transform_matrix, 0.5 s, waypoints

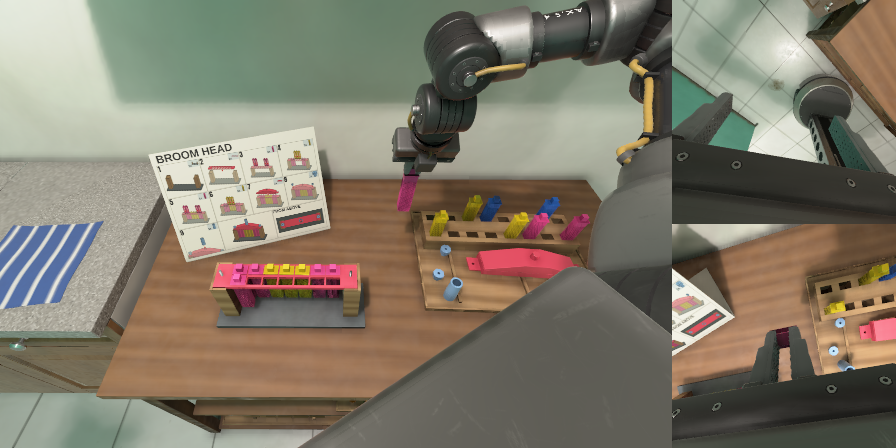R 490 -441 318, 36 -23 -90, -52 -85 1, 13. L 420 473 428, 0 0 -100, 0 -100 0, 110. Base. Head -30 50. Camera 117 -39 758, 56 -32 -77, -50 -87 0
right matrix: 0.772 -0.521 0.364 0.490 -0.468 -0.854 -0.228 -0.441 0.430 0.005 -0.903 0.318; gripper: 0.013
left matrix: 1.000 0.000 0.000 0.420 0.000 -1.000 0.001 0.473 0.000 -0.001 -1.000 0.428; gripper: 0.110
base: 0.000 0.000 0.000
head: -0.523 0.872

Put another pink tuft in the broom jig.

right matrix: 0.776 -0.513 0.367 0.498 -0.465 -0.858 -0.217 -0.246 0.427 -0.002 -0.904 0.319; gripper: 0.000
left matrix: 1.000 0.000 0.000 0.420 0.000 -1.000 -0.001 0.473 0.000 0.001 -1.000 0.428
